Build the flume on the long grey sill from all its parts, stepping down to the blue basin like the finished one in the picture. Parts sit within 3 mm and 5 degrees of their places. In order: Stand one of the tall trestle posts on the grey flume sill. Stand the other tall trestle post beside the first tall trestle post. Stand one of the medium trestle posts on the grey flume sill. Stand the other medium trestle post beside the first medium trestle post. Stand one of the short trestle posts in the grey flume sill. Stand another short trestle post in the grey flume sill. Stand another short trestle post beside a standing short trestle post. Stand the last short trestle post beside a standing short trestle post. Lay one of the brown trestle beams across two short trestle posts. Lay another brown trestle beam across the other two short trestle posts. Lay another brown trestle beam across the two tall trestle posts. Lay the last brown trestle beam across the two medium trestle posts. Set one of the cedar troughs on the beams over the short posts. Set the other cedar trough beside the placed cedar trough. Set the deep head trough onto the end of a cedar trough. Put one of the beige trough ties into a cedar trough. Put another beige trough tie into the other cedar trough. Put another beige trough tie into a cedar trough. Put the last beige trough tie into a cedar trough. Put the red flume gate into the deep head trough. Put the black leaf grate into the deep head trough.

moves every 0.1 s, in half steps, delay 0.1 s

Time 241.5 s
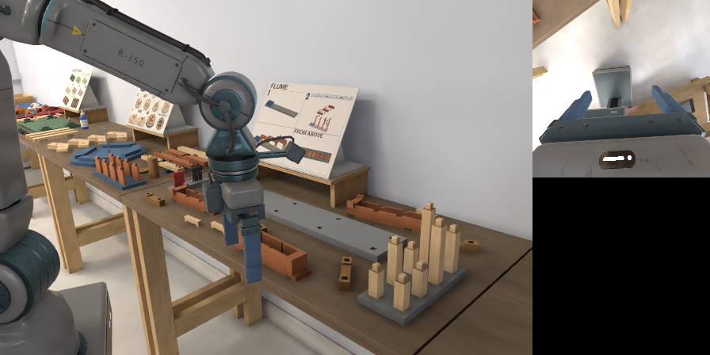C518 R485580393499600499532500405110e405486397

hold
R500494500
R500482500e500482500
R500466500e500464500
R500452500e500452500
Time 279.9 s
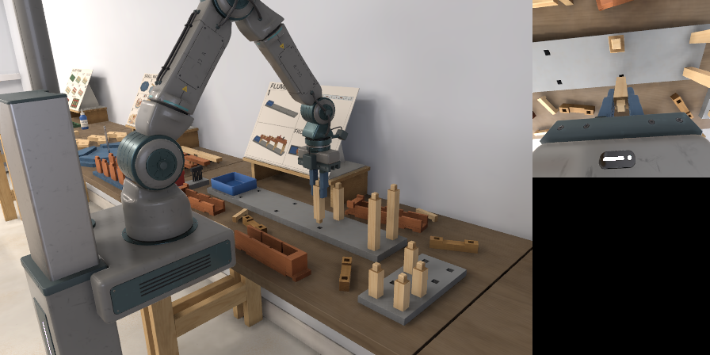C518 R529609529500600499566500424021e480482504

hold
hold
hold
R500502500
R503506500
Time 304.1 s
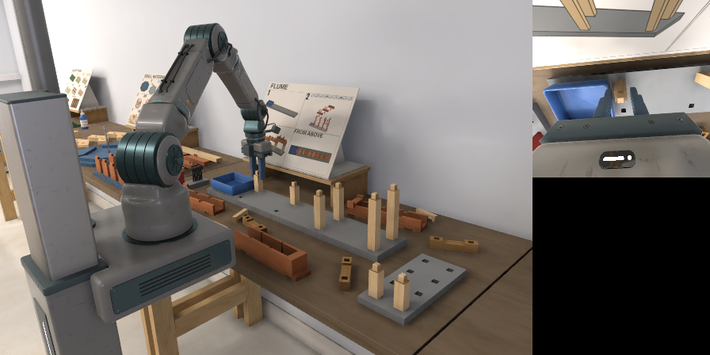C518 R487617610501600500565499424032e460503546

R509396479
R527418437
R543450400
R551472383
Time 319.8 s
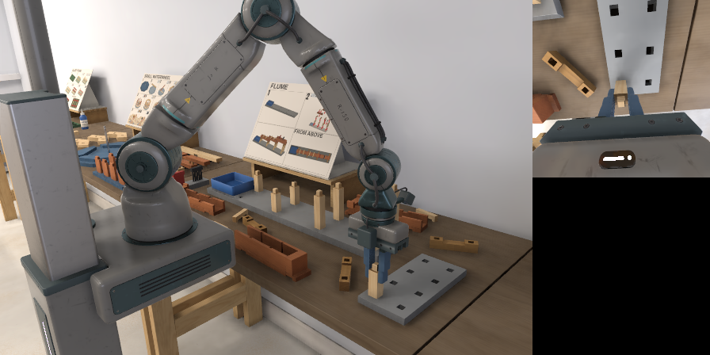C518 R548623447499600499566500424021e502492467

hold
R500478500
R499452501
R496416507e452456521
R489400520e437446529
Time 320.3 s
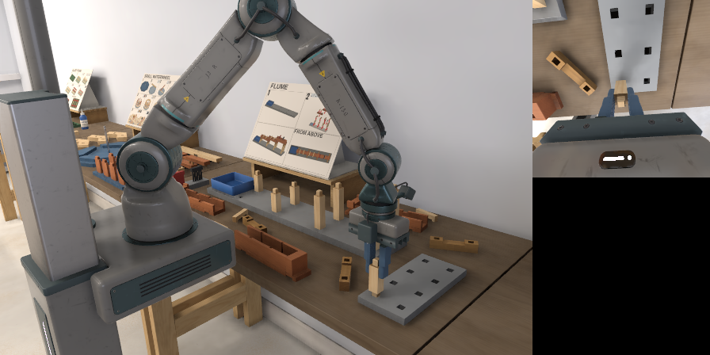C518 R548617447499600499566500424021e497487469

R473416554e432448537
R451450589e433456544
R441474612e438464548
R439480616
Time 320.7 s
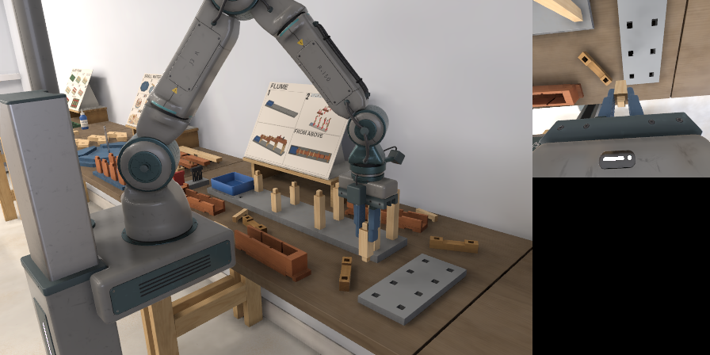C518 R541602460500600499565500424020e483478478

R439482616
R439484616
R439484616
R439486616
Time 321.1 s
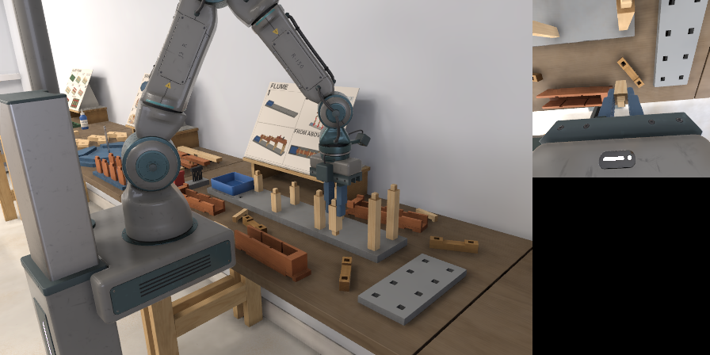C518 R529599483500600499565499424020e471473486

R439486616
R438488618
R438490618
R438492618
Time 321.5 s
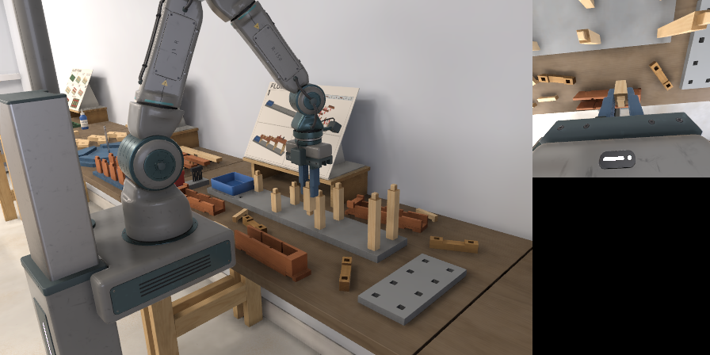C518 R517596507500600499565499424020e462470491

R438494618
R439496616
R439498616
R439500616
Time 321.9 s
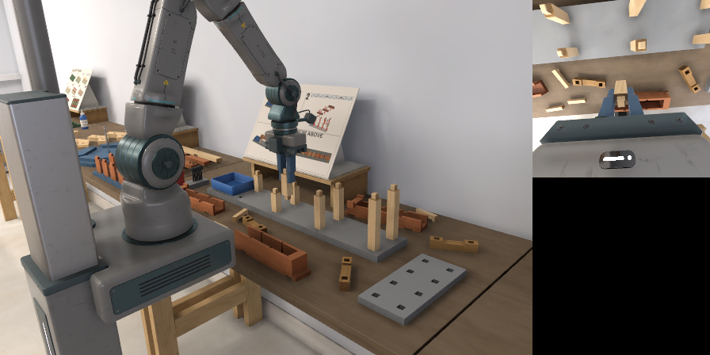C518 R505595531500600498565499424020e457471498

R438502618
R438502618
R438504615501500501500
R439506616
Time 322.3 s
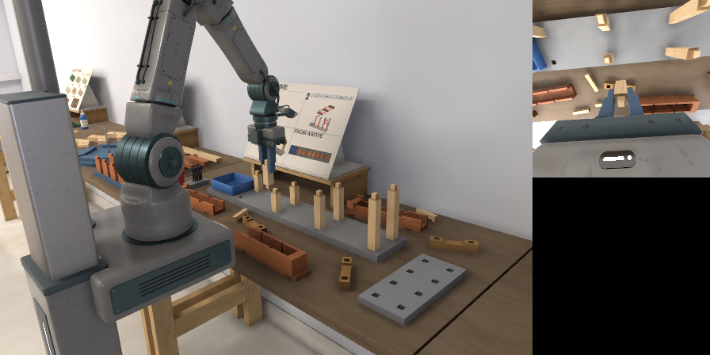C518 R493595555500600498565499424020e455474509

R439508616
R439508616
R438508615
R441514612e476540571
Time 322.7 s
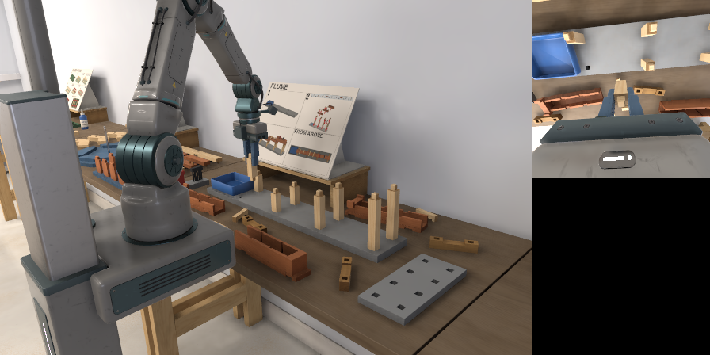C518 R481597579500600499565499424020e452480522

R451542592
R464572567
R483580536
R495568511
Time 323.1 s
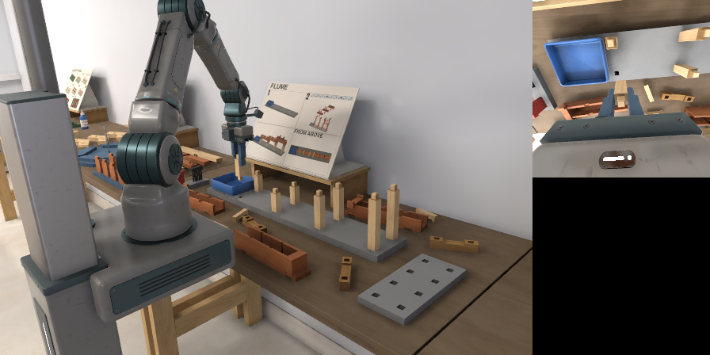C518 R472607596500600498565499424020e450490537

R501548499
R501528496
R501512499
hold
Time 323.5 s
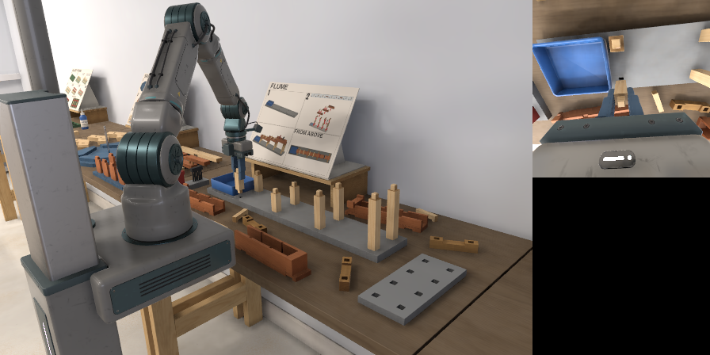C518 R471616597500600499565499424020e451494540

hold
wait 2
R500502500
R501506501
R503510503499500499500
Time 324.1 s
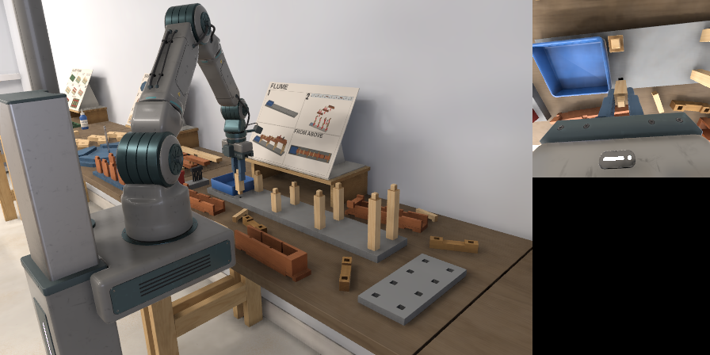C518 R472616597500600499565499424020e451494540

R501512501
R500512500
R501512499
R501512499
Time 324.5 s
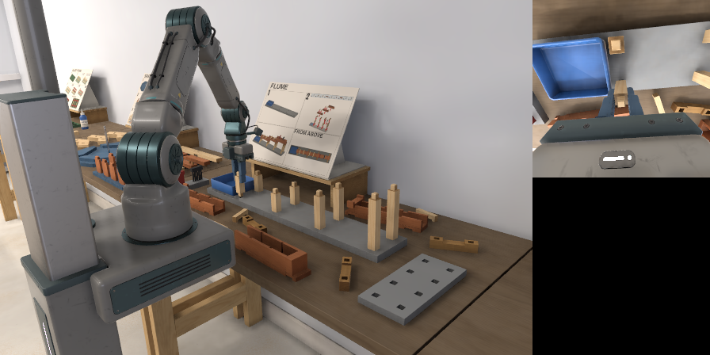C518 R472619597501600498565498424020e451496542

R499512499
R500514500
R500514500
R501512499
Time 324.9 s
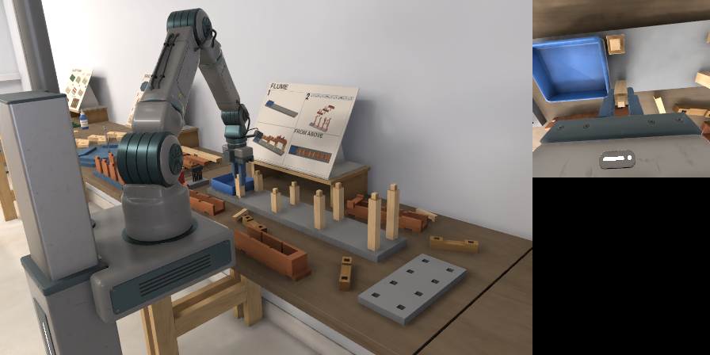C518 R472621597501600498565498424020e451497543

R501510499
hold
hold
R500500500
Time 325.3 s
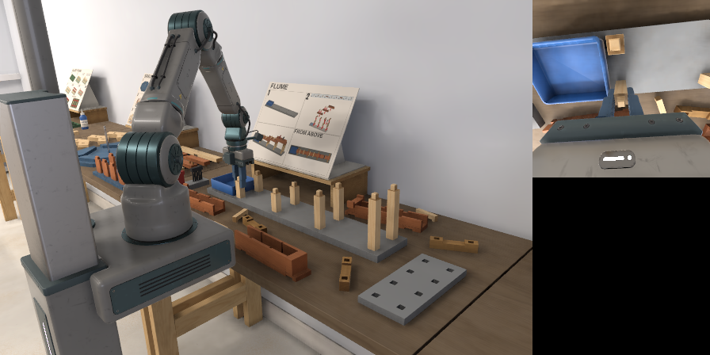C518 R472622597500600499565499424020e452497543

hold
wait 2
R500500500500500500511
hold
hold
